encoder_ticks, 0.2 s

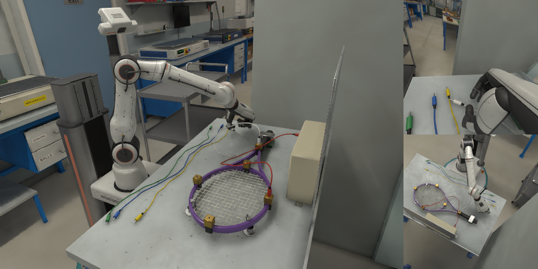R joints -37 5 110 29 46 -50, 419 442 29, -25 18 -95, 58 82 0, 8, tips 25 46 154, 25 88 157, 9 62 105, -14 57 94, -30 56 85. Torso joints 288. Base. Camera 870 -755 619, -43 79 -44, 89 46 -5
1625,2099,3303,2379,2570,1481,8,25,46,154,25,88,157,9,62,105,-14,57,94,-30,56,85,288,0,0,2048

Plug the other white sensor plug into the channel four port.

1613,2101,3305,2381,2565,1483,9,25,46,155,25,88,157,9,62,105,-14,57,93,-30,56,85,288,0,0,2048
